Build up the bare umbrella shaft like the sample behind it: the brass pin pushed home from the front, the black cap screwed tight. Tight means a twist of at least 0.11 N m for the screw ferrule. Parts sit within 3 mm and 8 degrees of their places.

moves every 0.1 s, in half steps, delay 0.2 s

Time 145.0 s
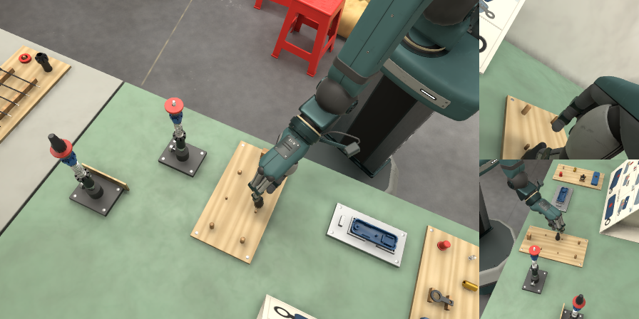C562 R524663316478594472426466442014t515526625i516567625m506543574e581544375

R496502496508502488500
R494504496512502482500
R492506494516502476500
R492508494518504476500
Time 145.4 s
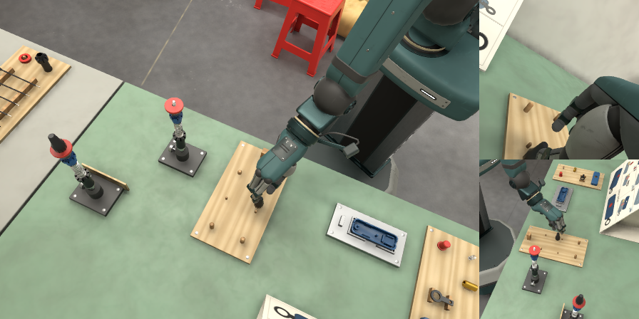C562 R524664316484596477423473442014t515526625i516567625m506543574e582543375

R494514496516502478500
R496528498514502482500
R496538498510502488500
R498536500504502494500
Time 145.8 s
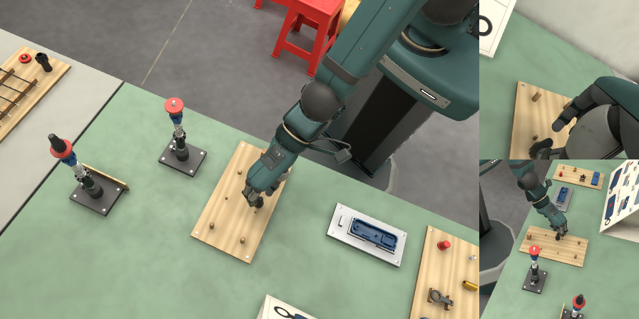C562 R523667315500599489419494441014t515526625i516567625m506543574e581544375

R500528500502500498500
R500514500
R500506500500500500500
hold
